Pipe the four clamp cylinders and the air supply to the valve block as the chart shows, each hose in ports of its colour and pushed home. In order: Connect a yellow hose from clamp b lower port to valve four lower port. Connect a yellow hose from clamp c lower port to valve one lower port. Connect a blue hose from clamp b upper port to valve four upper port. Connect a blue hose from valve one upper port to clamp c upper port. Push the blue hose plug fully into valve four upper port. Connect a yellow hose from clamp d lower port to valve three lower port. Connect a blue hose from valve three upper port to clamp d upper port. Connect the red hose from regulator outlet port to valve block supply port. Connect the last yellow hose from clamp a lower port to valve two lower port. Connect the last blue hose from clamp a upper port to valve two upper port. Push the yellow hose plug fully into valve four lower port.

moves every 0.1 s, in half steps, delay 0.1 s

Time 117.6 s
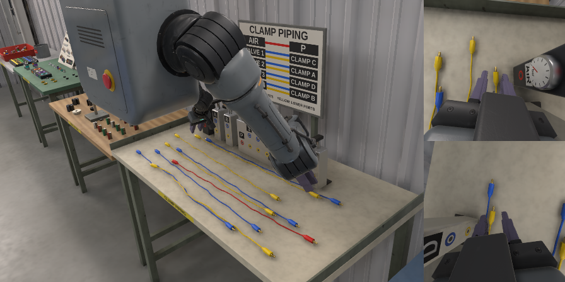C526 R568681519547586480447510416032e538609447 L465681657474582551589500546029e416591589

hold
hold
hold
hold
R515522507 L506522505
R525542512500502500500e510488522 L511540509
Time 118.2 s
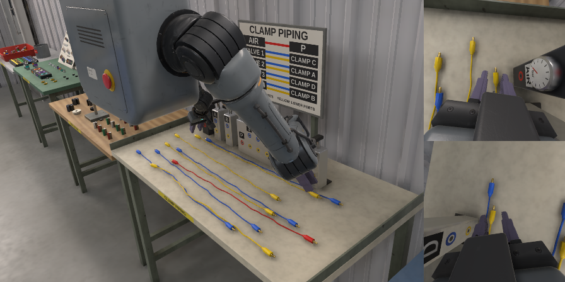C526 R568681519547586481446510416032e537609447 L465681657474582551589500546029e416591589

R523538509e503494515 L511538505
R505528504e497498507 L503528501500502500500
R498518501e498500501 L497520499
R500510500e499502498 L501510502
hold
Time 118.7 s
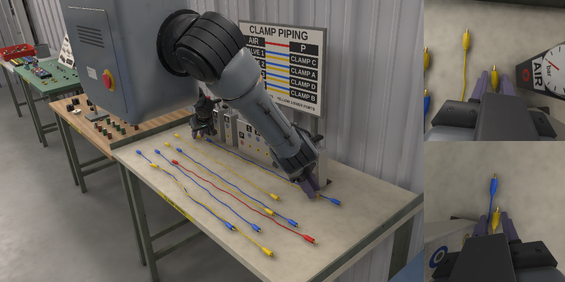C526 R571690521547586480446510417032e538607451 L466690658474582551589500545029e423593588

L500500500
hold
R500502500499500498468 L499500498500500500470
L500500500
hold
hold
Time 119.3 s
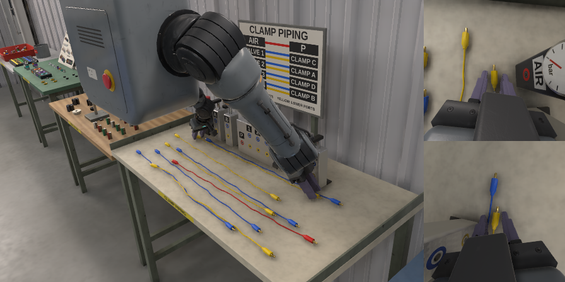C526 R572690521547586480446510417032e538607451 L466690658474582551589500545029e423593588

hold
R502500499
hold
hold
hold
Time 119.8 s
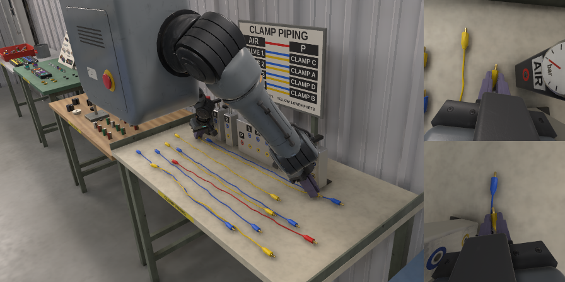C526 R572690521547586480446510417013e538607451 L467690658474582551589500545013e423593588

hold
R493490497500494500500 L496492498500506500500
R486480497500488500500 L495480493500514500500
R477472501498480501500e499510467 L495472486500522500500
R470466509497474502500e497510471 L501470480500530500500
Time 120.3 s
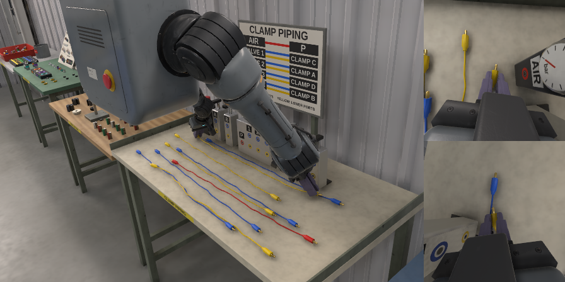C526 R570688520548586482450511414013e539608448 L466688658477582552592500540013e419592589

R464468518497470502500 L505470472500536500500
R459470528498468501500 L512470465500536500500
R458474534498470501500 L516474463500536500500
R458478538497470502500 L519478460498536501500
R459482543497470502500 L522482458498536501500e470468513
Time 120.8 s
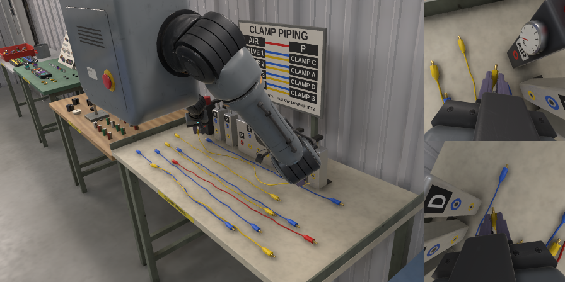C526 R560679526550586494475508403013e538609444 L468680650495582557600500509013e403585592

R457486544498470501500 L525484459500536500500
R460488544498470501500 L525488459500536500500
R461490546497468499500 L528492456499536498500
R461494549497468499500 L530492460499536498500
R464496549498470501500e501482540 L530494460500536500500
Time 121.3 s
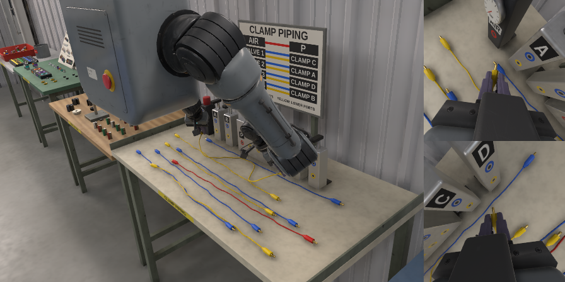C526 R549676538549587507505505400013e538608451 L475676638514582555597500475013e396578594

R465498551498470501500 L533496460500536500500
R468498552497470499500 L534500462500536500500
R467502554496470501500 L536504463500536500500
R471506556498468501500 L538508467499536498500
R479510551498468501500 L538510474499536498500
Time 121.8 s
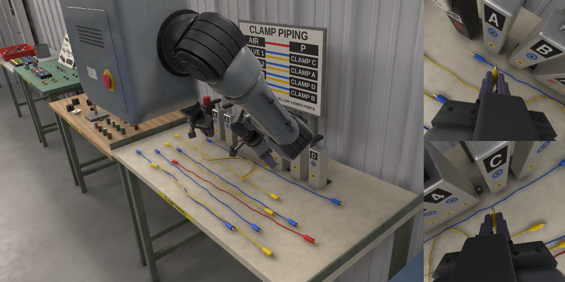C526 R539675552546587518533502406013e538602462 L484675627532582547582501443013e395576595

R489512544497470499500 L534514482500534500500
R495514535497472499500 L529514492500532500500e515500504
R503512522500476500500 L519512499500528500500e512496506
R505506511500486500500 L510506500499516498500
hold
